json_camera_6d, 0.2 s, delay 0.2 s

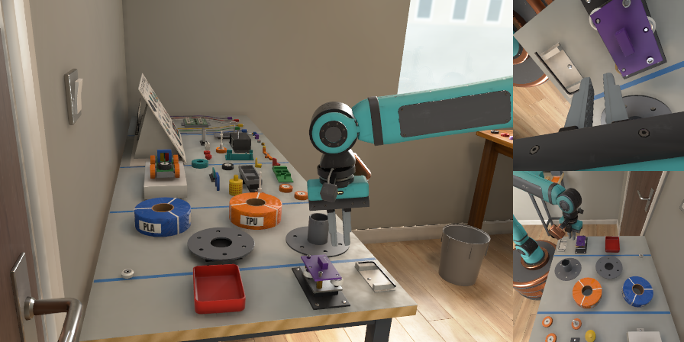R 165 132 871, 12 94 32, -99 8 12, 13. Base. Camera 494, 4 -95 -32
{"arm": {"position": [0.165, 0.132, 0.871], "rotation": [-0.088, 0.329, -0.940, -0.989, 0.081, 0.121], "gripper": 0.013}, "base": [0.000, 0.000, 0.000]}

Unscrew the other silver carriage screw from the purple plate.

{"arm": {"position": [0.121, 0.135, 0.871], "rotation": [-0.886, 0.121, -0.447, -0.463, -0.260, 0.847], "gripper": 0.013}, "base": [0.000, 0.000, 0.000]}
